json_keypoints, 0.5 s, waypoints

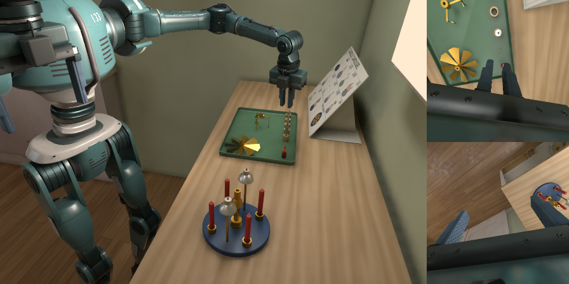R 362 -229 404, 0 0 -100, 0 100 0, 110. L 506 466 185, 2 15 -99, 100 -7 1, 17. Base. Camera 815 -423 598, -48 70 -53, 83 56 -1
{"right": {"points": [361.5, -228.9, 524.0, 361.6, -293.8, 403.9, 361.6, -163.8, 404.0]}, "left": {"points": [503.6, 447.4, 303.4, 524.2, 464.3, 185.0, 486.9, 466.9, 184.8]}, "base": [0.0, 0.0, 0.000]}

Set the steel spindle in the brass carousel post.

{"right": {"points": [361.5, -228.9, 523.9, 361.5, -293.8, 403.9, 361.6, -163.8, 403.9]}, "left": {"points": [504.6, 504.7, 283.6, 523.4, 519.4, 164.5, 486.0, 520.5, 164.6]}, "base": [0.0, -0.1, 0.000]}
